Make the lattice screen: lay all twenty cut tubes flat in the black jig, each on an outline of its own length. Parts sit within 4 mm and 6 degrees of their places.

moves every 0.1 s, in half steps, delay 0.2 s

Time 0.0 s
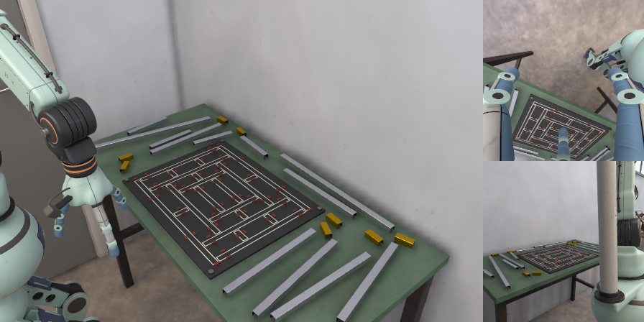C534 R417652415499600500441500581142t500418647i571541647m429541647e355550461

hold
R498506499
R498520499e500520500
R498536499e500538503
R498546499e500546503
R500546500e502544501
R503544503e502542501
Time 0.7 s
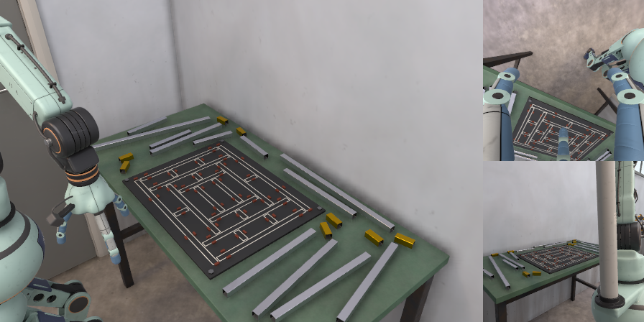C534 R416659414499600500441500581142t500418647i571541647m429541647e355556461

R502540501e502540501
R500536500e500538503
R500532500e499538504
R502524501e498534506
hold
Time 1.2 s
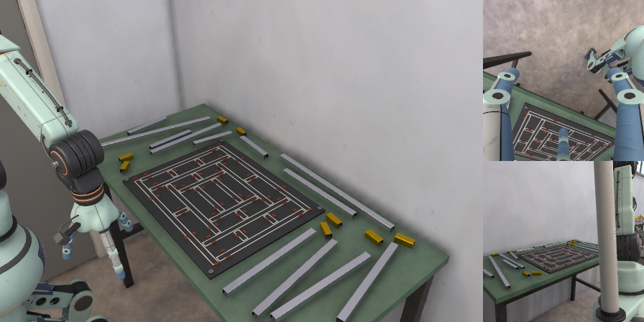C534 R417670414499600500441499581142t500418647i571541647m429541647e356568462

hold
hold
hold
hold
B502500500
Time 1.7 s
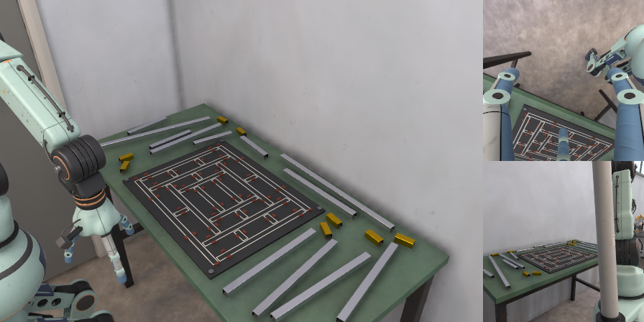C534 R417672415499600500441499581142t500418647i571541647m429541647e355570462

B509500501
B521500501
B535500502
B546500503
B555500504
B560500504
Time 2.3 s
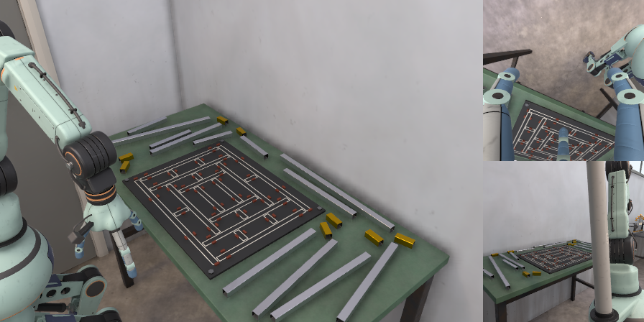C534 R426671421500600500441500580142t500418647i571541647m429541647e367570471

B561499504
B560499504
B554500503
B546500503
B536500502
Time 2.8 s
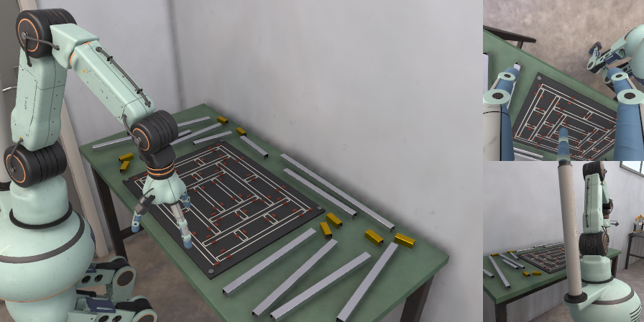C534 R454672442499600500439499579142t500418647i571541647m429541647e393570490

B523500501
B510500501
hold
hold
hold
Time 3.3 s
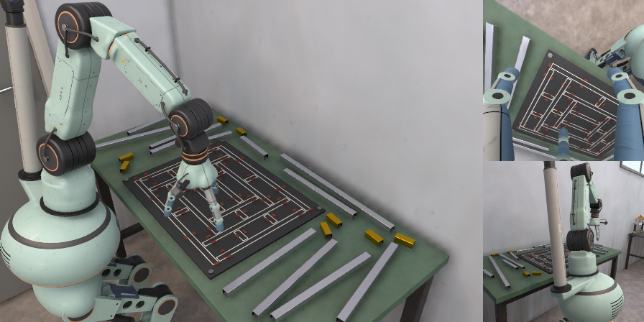C534 R466672452499600500439499579142t500418647i571541647m429541647e403570497

hold
hold
hold
R497502510t500503500i497498500m503498500
R494504526t500512500i490494500m510494500
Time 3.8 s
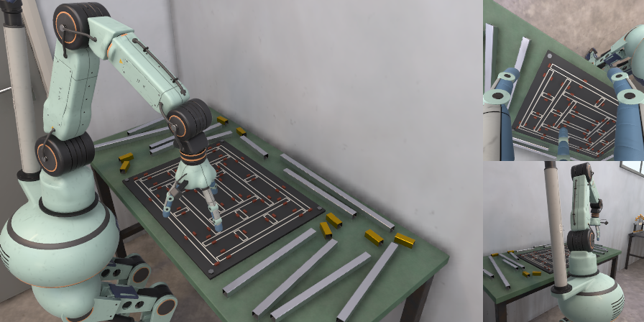C534 R465672451499600500439499579142t500418647i571541647m429541647e402570497

R491506549i490494500m510494500
R488508572t500510499i491495499m509495499
R484512587t500506500i491495500m509495500
R480514597t500505500i490495500m510495500
R482514601t500505500i490494500m510494500
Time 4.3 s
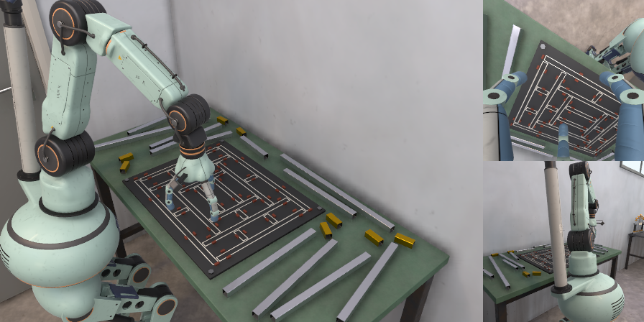C534 R463673464499600500439500579119t500432647i558533647m442533647e396568504

R483514604t500507500i490494500m510494500
R481514603t500508500i490494500m510494500
R481514603503498500500t500508500i490494500m510494500
R481512603t500508500i490494500m510494500
R481514603t500509500i490494500m510494500
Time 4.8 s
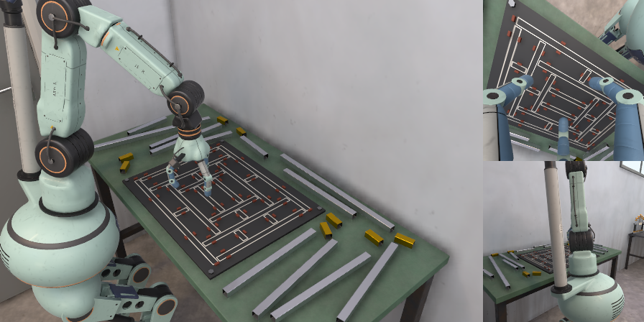C534 R457677492500600499439500579089t500442647i543525647m457525647e387565510

R481516603t500509500i489494500m511494500
R481514603t500511500i490495500m510495500
R481514606t500512500i495497500m505497500
R481516603t500512500i497498500m503498500
R482516601t500502499i498498499m502498499
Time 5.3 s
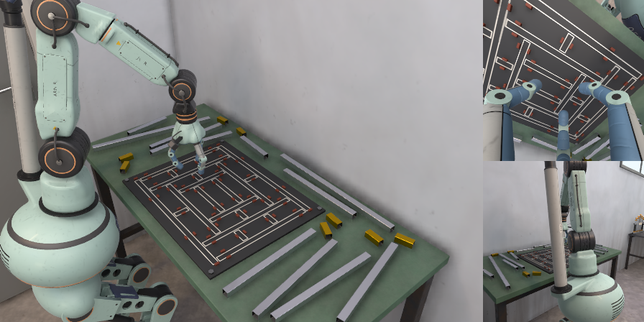C534 R452681520500600499438501578056t500457647i528516647m472516647e384565512

R483516604t500503499i493496498m507496498
R481518606t500505500i499500500m501500500
R483518604t500504501
R483518604t500504501
R483518604t500502500
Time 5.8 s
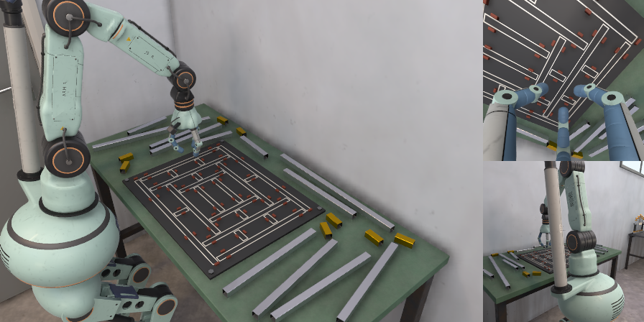C534 R447686549500600499438501578042t500467646i524514646m476514646e390567516

R484520603m499500500
R484522603503498500500i501500500
R484524603
R482526601
R482530599
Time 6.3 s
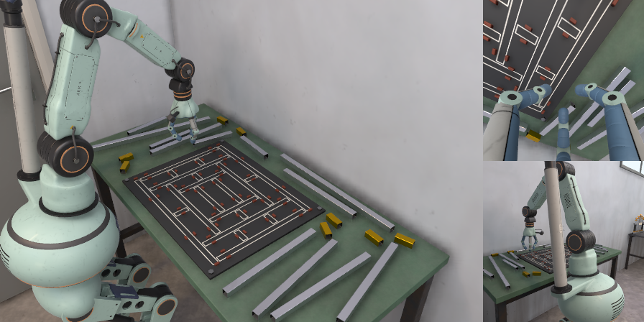C534 R442691577500600499437501578043t500470647i526515647m474515647e398573529

R484532590
R489532574
R493532556
R495528535
R499520514
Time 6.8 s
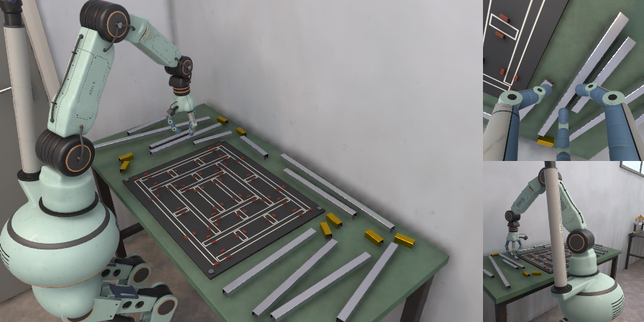C534 R437699601500600499437501578044t500470647i526515647m474515647e403582544

R499510504
hold
hold
hold
hold
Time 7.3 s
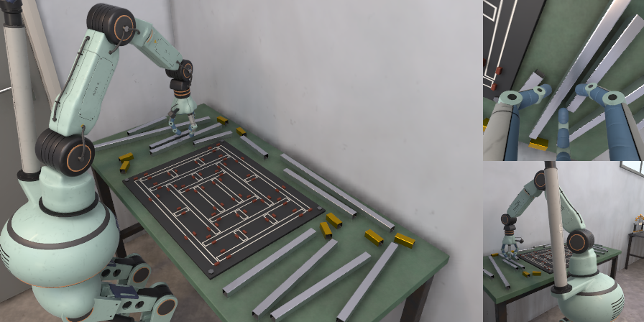C534 R437703604500600500437500578044t500470647i526515647m474515647e403583546

R498508499
R496514499
R496520499
R497524500
R499524502
R500518500500498500500
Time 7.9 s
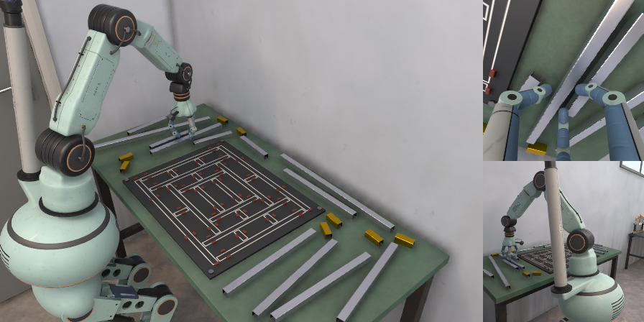C534 R436707604500600500437500578044t500470647i526515647m474515647e404585548

R500510500
hold
hold
Rt500504501i497498500m503498500
Rt500503501
Rt500503501i497498500m503498500
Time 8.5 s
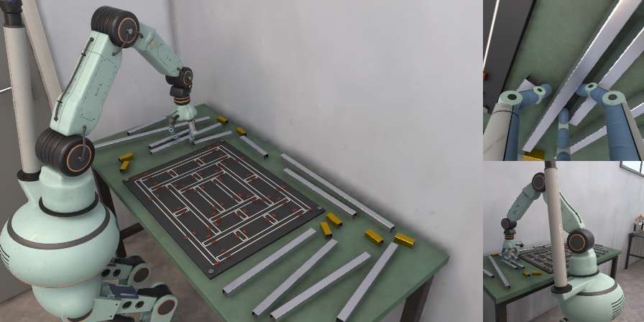C534 R436710604500600500437500577042t500471647i526514647m475514647e405586549

Rt500504501i496498500m504498500
Rt500505500i496498500
Rt500506500
Rt500507499
Rt500507499
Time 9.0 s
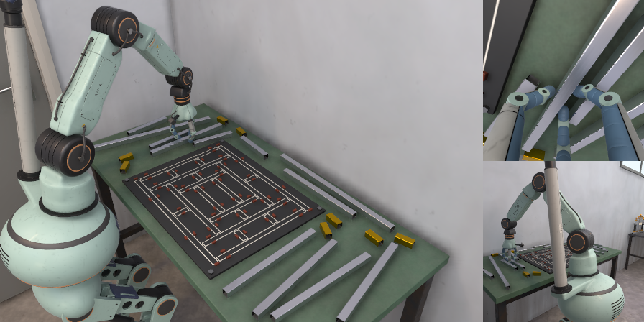C534 R436710604500600500437500577031t500478648i521512647m479512647e405586549

Rt500508498i498498500m502498500
Rt500510496i498497499m502497499
Rt500511495i498495499m503495499
Rt500512495i497494498m503493498
R500498500t500511495i498493498m503492498
R500488500
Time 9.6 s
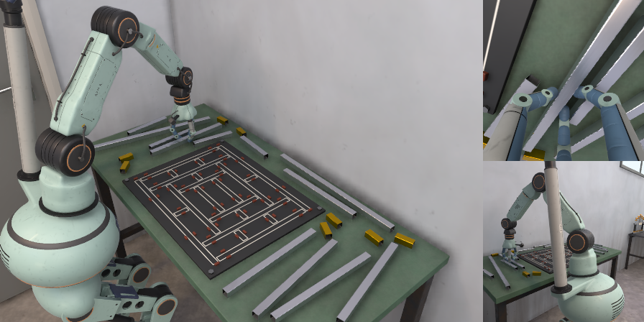C534 R436710604500600500437500577028t500482648i520513647m480513647e405586549

R500474500
R501456496
R503442484
R506450454500502500500
R513470423
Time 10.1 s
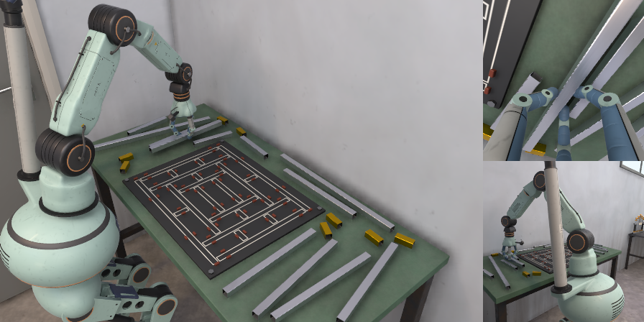C534 R436702603500600500437500577028t500482648i520513647m480513647e402581544

R520486403
R519496394
R519498394497502500500
R519500394
R519502394498502499500
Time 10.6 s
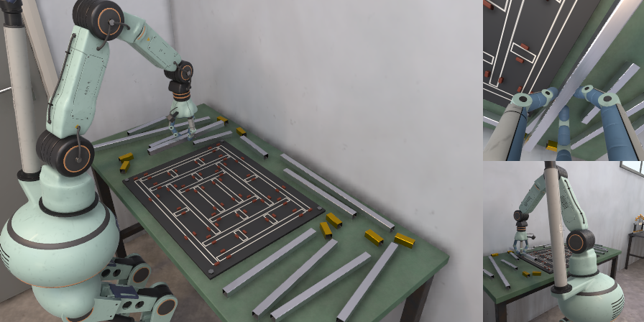C534 R440697579500600501437500578028t500482648i520513647m480513647e399573529

R518504399
R515508412
R513514433499502502500
R508516458
R505514478
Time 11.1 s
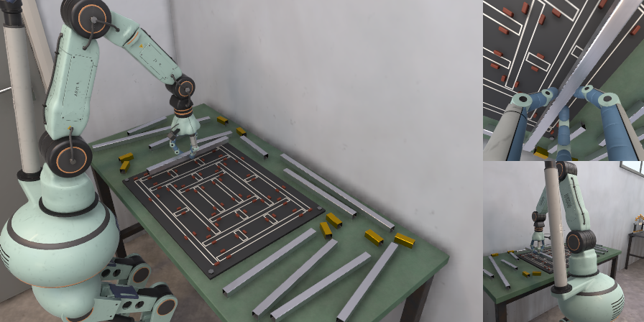C534 R445698553500600501438500579028t500482648i520513647m480513647e397570521

R501508493498500499500
hold
R500500500
hold
hold
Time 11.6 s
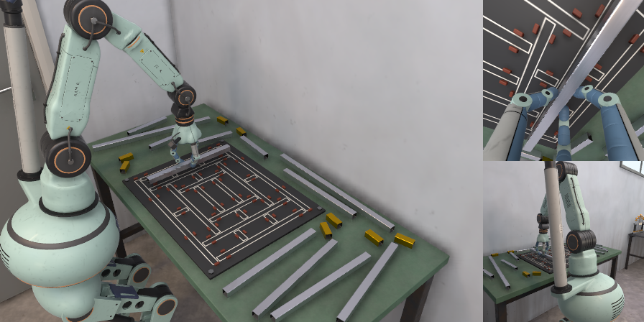C534 R446701549500600500439500579028t500482648i520513647m480513647e398570521

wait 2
R500506500502500501500
R500514500504500501500
R501518498
R500518500
R500516500
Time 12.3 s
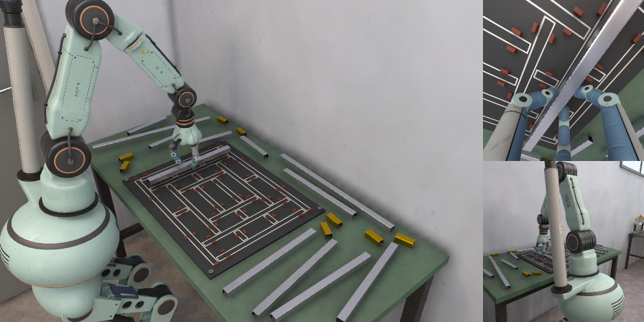C534 R446703549499600502439498579028t500482648i520513647m480513647e400571522

R500512500
R500510500
R499508502
R500506500
hold
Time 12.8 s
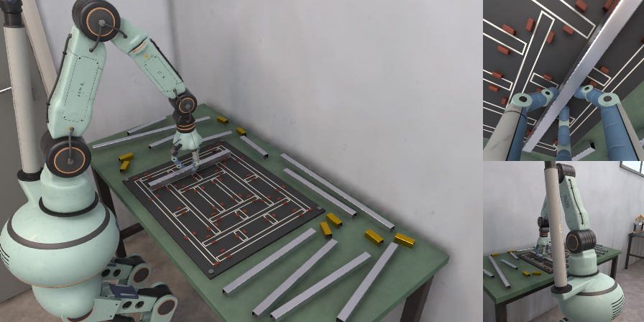C534 R446707549499600502439498579028t500482647i520513647m480513647e402573523

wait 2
Rt500502499i499497499m501496499
Rt500501500i499500500m501500500
Rt500498500i502501500m498501500
R500498500t500496500i504502500m496502500
R500490500t500487499i510504500m491504500
R499478502t500489499m491503500
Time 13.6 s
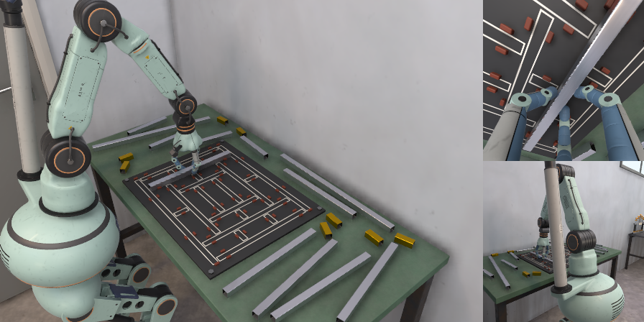C534 R446707549499600502439498579033t500479648i521515647m478515647e402573523

R485468509t500494499i503500500m497501500
R468464520i498498499m501498499
R447474534t500501500
R425488545
R414498549499498502500
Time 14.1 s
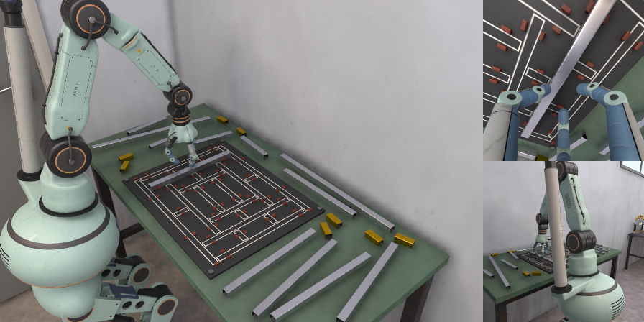C534 R439700553500600502439499579046t500469647i526516646m473516647e394569520

R410500548
R407500545
R406500540
R401502536499500502500
R403502535
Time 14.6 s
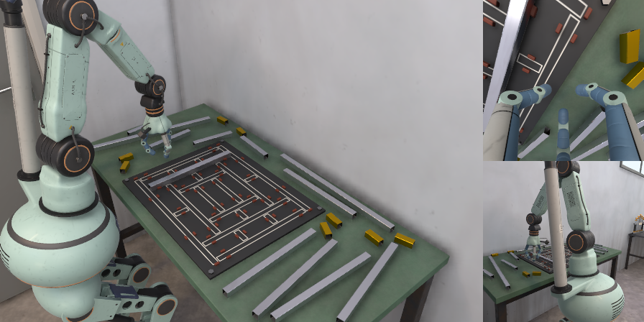C534 R414699566500600501438500579045t500470647i526515646m473515646e387567519

R404502530
R406504527
R421508521
R439512515
R461512507
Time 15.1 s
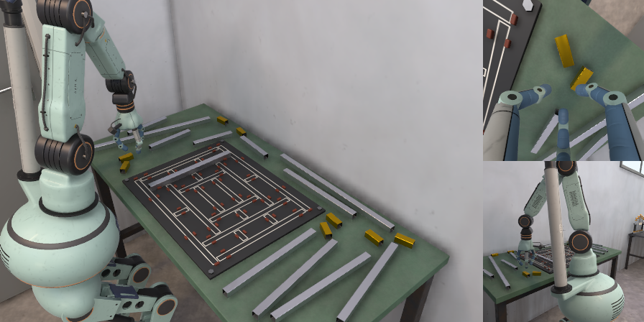C534 R389700573501600500438501579045t500470647i526515646m473515646e384567522

R479512504
R490508502
R497502500
hold
hold
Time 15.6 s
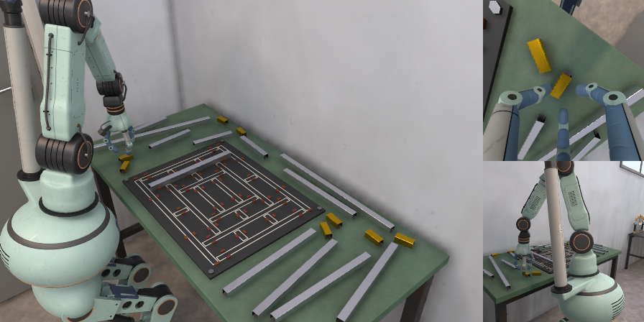C534 R383702574500600500438500579045t500470647i526515646m473515646e384568525

Rt500496500i497498501m503499501
hold
Rm503499501
Ri497498501m503498501
Ri497498500m503498500
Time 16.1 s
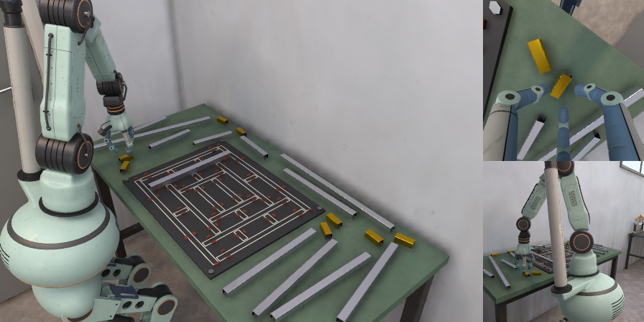C534 R383702574500600500438500579043t500466647i523514647m476514647e384568525

Ri496498500m504497500
Ri495497499m505497499
Rm505497499
hold
hold
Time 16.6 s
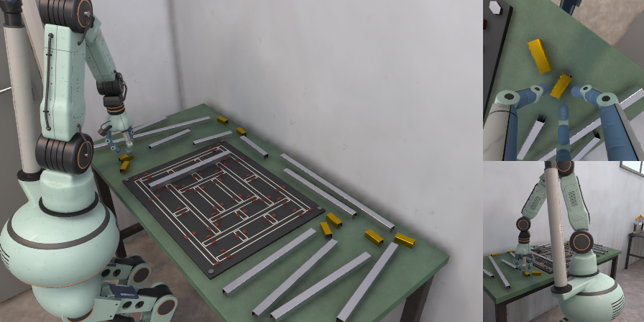C534 R383702574500600500438500579035t500466647i518510647m482511647e384568525

R500516500498498499500
R499530502
R499530502
R500522500
R500512500
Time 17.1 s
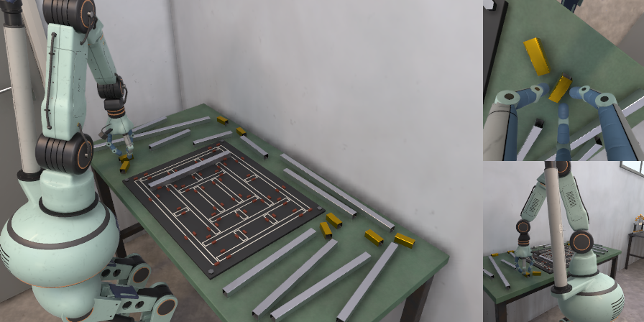C534 R383707574500600499438501578033t500466647i517510647m483510647e385569530

R500504500
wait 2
Rt500503501i497498500m503498500
hold
Rt500503501m503498500
Rt500505501i497498500m503498500
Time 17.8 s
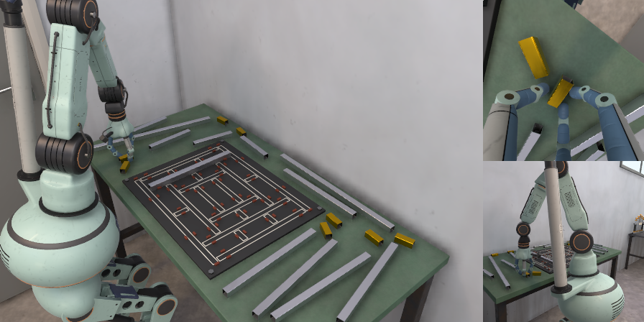C534 R383709574500600499438501578030t500467647i516509647m485509647e385570532

Rt500505500
Rt500506500i498499500
Rt500507499
Rt500507498i498499499
Rt500509498i498498499m502499499
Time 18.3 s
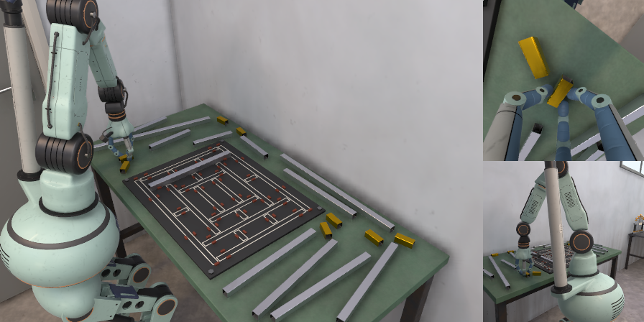C534 R383709574500600499438501578021t500474648i513508647m488507647e385570532

Rt500509497i497496498m502498498
Rt500510497i497494498m502496498
Rt500511496i497493497m501494498
R500498500i497492497m501493498
R500488500
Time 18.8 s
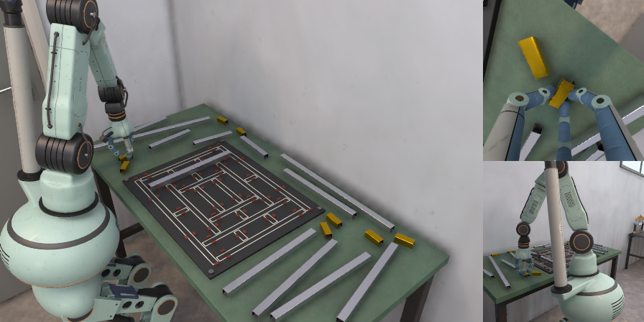C534 R383709574500600500438501578019t500477648i512509647m488509647e385570532

R501474498
R508458496500506500500
R519450495500512500500
R540460489500522500500
R557474484500532500500
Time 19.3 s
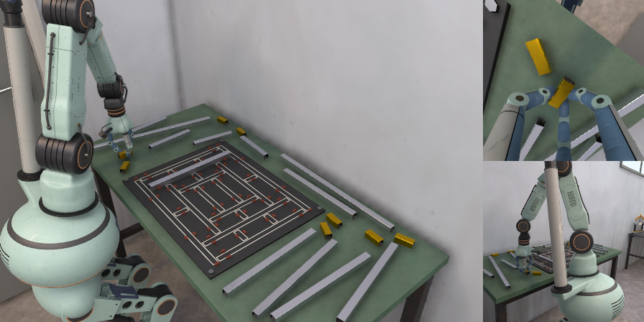C534 R385702574500600500440500580019t500477648i512508647m488508647e384567522

R562490481500536500500
R564498478500538500500
R562500478500538500500
R563500476498536499500
R562500478498536499500
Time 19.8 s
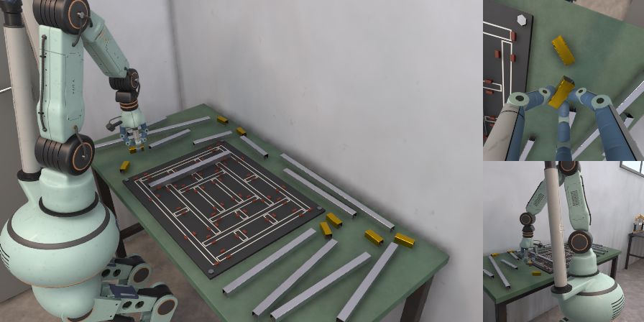C534 R400697569499600500468500595019t500477648i512508647m488508647e384566517

R560500477500538497500
R560500474500538497500
R560498474500536500500
R557498474500536500500
R558500472498538499500
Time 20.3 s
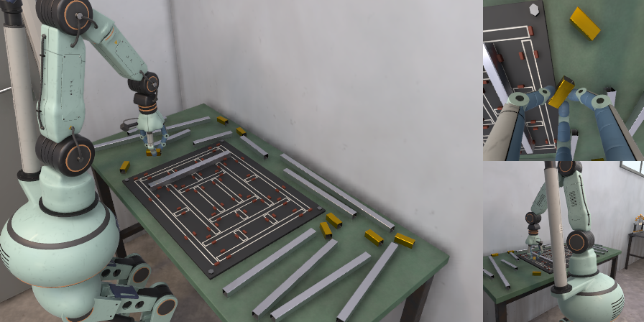C534 R417697562500600500503500600019t500477648i512508647m488508647e386566517

R557500471498538499500
R557500471498536499500
R555500470498536499500
R554500469500536497500
R552500467501538498500
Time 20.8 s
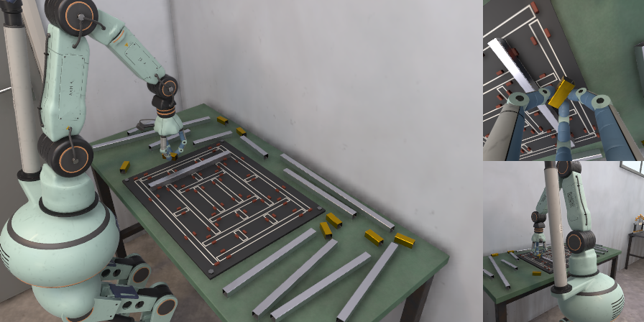C534 R433697554499600500538501593019t500477648i512508647m488508647e391568518

R552500467500538500500
R552504467498536499500
R549506468498534499500
R541508471498530499500
R530512478500524500500
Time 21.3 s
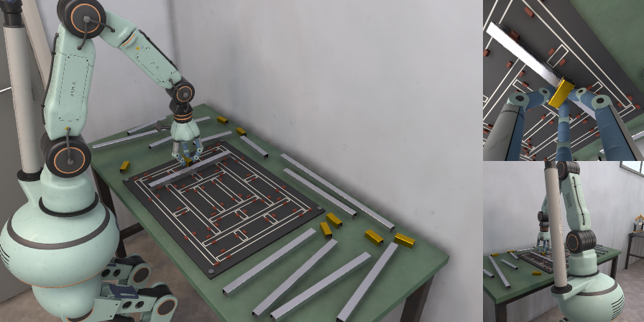C534 R448697545500600500568500573019t500477648i512508647m488508647e397570519

R520514485500516500500
R513512490500508497500
R505506497
hold
R500500500
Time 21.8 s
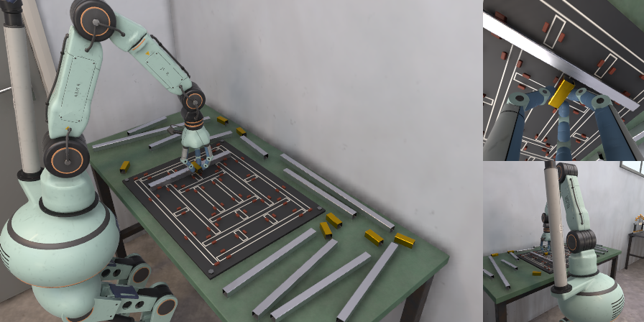C534 R454700541500600500579500561019t500477648i512508647m488508647e401571520

hold
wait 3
R500512500504498498500
R497524500507496498500
R497522500505498497500
R497516500
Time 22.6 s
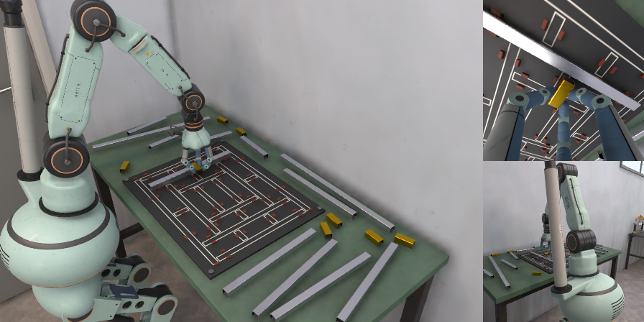C534 R454702541501600502578498562019t500477648i512508647m488508647e402572520

R497508500
R497504500
R500504500499500504500
R502504501497500507500
R502506501495500506500
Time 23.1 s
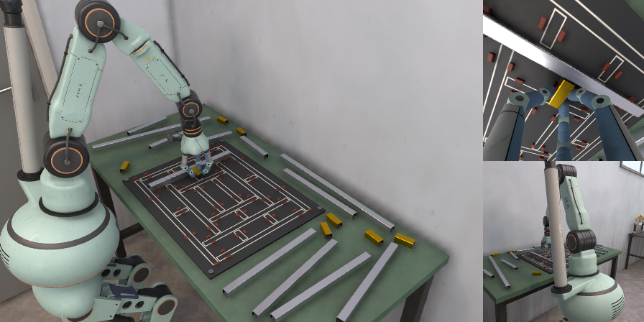C534 R453706541502600503578496562019t500477648i512508647m488508647e404573521

R503506503496500505500
hold
hold
hold
Rt500497499i503502500m497502500
